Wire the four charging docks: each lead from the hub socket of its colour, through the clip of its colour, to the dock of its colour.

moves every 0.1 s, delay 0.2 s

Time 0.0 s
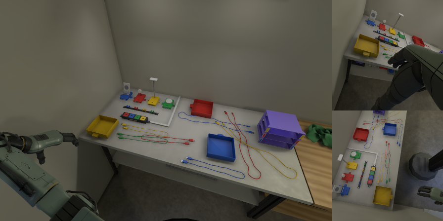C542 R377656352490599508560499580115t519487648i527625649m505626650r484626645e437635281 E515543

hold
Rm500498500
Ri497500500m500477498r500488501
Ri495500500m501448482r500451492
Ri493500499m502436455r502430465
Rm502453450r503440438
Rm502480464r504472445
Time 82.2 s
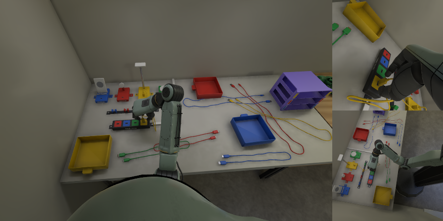C551 R472665369492597524400493496015t520532649i521579650m508553589r487548579e502659290 E483551

R499498500501498498500
R500499500
hold
hold
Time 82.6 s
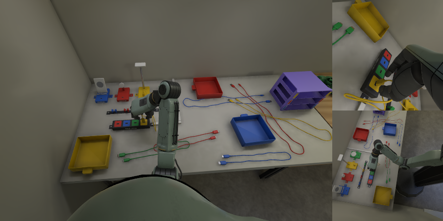C551 R471664369495597526400497493014t520532649i521579650m508553589r487548579e501658291 E483551

R499500501
R498500502
hold
hold
hold
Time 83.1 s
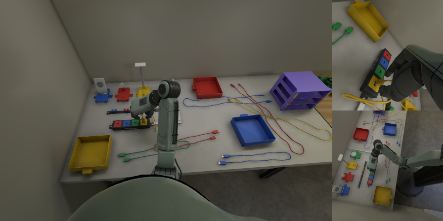C551 R471664369495597525400496493015t520532649i521579650m508553589r487548579e501658292 E483551

Rt500503500i500496500
Rt500504500i501495500
Rt500504500i501495500m500500501
Rt500504500i501495500
Rt500504500i500495500
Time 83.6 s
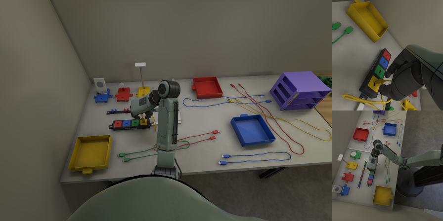C551 R471663369495597525400496493009t520536649i521575650m508552589r487548579e501658292 E483551

Rt500504500i500495500
Rt500504500i500495500
Rt500504500i501495500
Rt500504500i501495500
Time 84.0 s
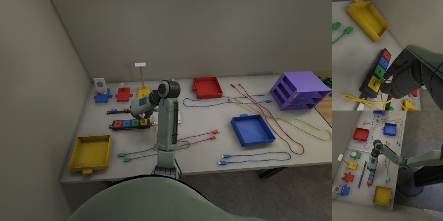C551 R471663369495597525400496493001t520540649i522569650m508553590r487548579e501658292 E483551

Rt500504500i501495500
Rt499504500i500496500
Rt500501499i500497499
Rt500508498i501490497m500500498r500500499
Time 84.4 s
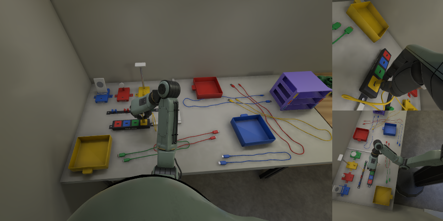C551 R471663369495597525400496493000t520544649i522565651m508553590r487548579e501658292 E483551

Rt501516495i503484494m500499496r500500496
hold
Rt501514496i502488496m500500496r500500496
Rt501510497i501490497m500500496r500500497
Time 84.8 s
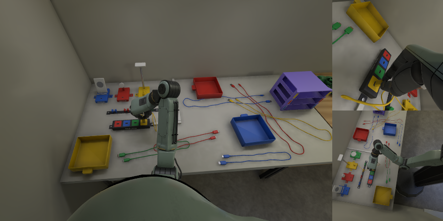C551 R471663369495597525400496493000t520544649i523562650m508552587r487548576e501658292 E483551

Rr500500497
Rt501513496i502488496m501500496r500501497
Rt501511497i501491497m501500496r500501497
Rt501513496i502489496r500501497
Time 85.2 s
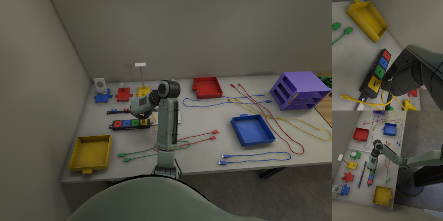C551 R471663369495597525400496493000t519543649i523562650m508552582r487549572e501658292 E483551

R500502500t501516495i502486495m500500496r500501497
R500503500t502519494i503484494m500501497
R501504500t502521494i503482493r500501498
R501505500t503522493i504480492m500502499r500502499
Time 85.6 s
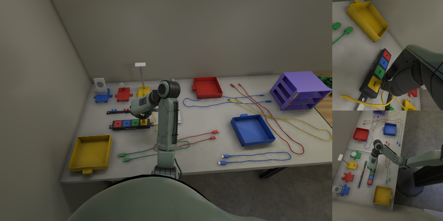C551 R471663369495597526400496493000t519543649i523561650m509552577r487550569e501658292 E483551

R501506499m500501499
R502507499t505520493i503481492
R502509499
R503510499
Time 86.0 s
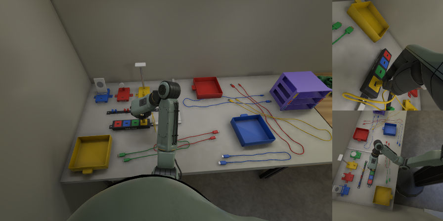C551 R471664369494596526400496493000t515546648i523560650m509554576r487552568e501658291 E483551

R504511499
R504513500
R503514501
R502516502
